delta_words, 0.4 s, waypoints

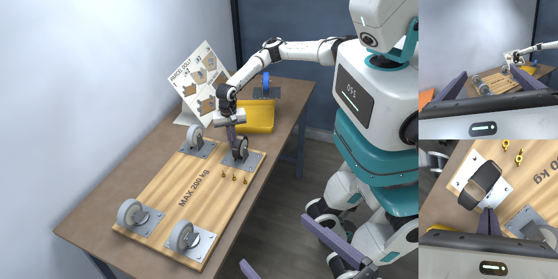R -28 864 982, 0 100 0, -100 0 -6, 3. L 48 492 286, -54 7 84, 84 -3 55, 128. Base. Camera 919, -10 64 76, 99 15 0

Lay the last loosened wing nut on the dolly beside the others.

R up 7 ccw 2 close 3 L right 0
